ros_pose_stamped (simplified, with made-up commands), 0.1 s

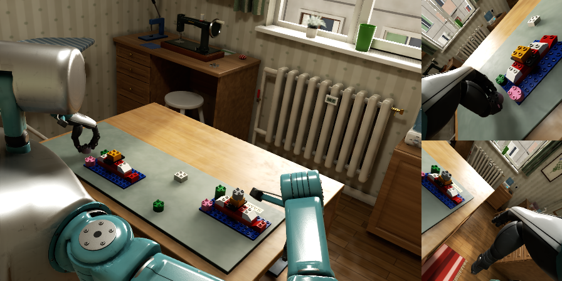R 480 -403 163, 0 0 -100, 100 0 0, 96, tips 15 -12 123, 21 106 124, 4 106 125. L 513 381 63, 0 0 -100, -99 14 0, 25, tips 15 -27 124, 22 -68 125, 4 -67 125. Camera -209 -617 750, 73 50 -47, 61 -79 9
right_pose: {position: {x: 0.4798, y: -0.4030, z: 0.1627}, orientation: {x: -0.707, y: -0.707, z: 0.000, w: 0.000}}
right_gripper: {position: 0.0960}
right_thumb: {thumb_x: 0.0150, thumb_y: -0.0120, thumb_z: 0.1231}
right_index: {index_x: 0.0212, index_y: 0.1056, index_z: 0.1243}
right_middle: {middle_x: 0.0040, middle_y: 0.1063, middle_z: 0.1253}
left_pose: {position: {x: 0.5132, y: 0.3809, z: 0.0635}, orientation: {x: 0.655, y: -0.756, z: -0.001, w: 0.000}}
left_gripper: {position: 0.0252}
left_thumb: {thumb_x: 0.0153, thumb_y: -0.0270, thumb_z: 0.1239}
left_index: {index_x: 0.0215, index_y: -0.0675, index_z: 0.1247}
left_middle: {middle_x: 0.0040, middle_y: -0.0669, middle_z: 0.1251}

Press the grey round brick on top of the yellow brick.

right_pose: {position: {x: 0.4800, y: -0.4032, z: 0.1625}, orientation: {x: -0.707, y: -0.707, z: 0.000, w: 0.000}}
left_pose: {position: {x: 0.5182, y: 0.3465, z: 0.1024}, orientation: {x: 0.632, y: -0.775, z: -0.001, w: 0.000}}
left_gripper: {position: 0.0103}
left_thumb: {thumb_x: 0.0161, thumb_y: -0.0373, thumb_z: 0.1214}
left_index: {index_x: 0.0211, index_y: -0.0607, index_z: 0.1231}
left_middle: {middle_x: 0.0042, middle_y: -0.0627, middle_z: 0.1240}
